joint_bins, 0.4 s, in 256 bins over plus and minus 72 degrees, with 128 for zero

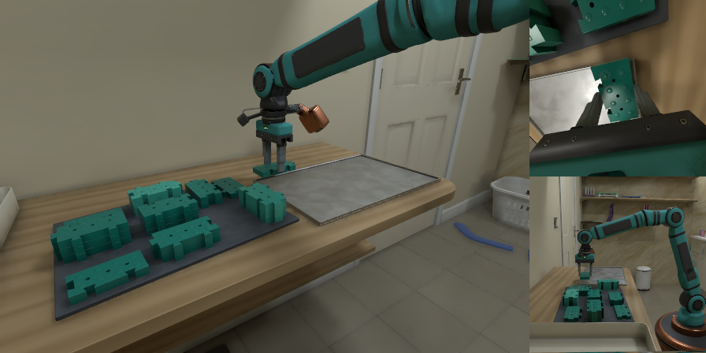R joints -5 14 93 0 73 97, 788 64 59, 0 0 -100, 100 -3 0, 55. Camera 177 508 316, 77 -52 -36, -57 -82 -2

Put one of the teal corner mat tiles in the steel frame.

128 129 129 127 127 129 104
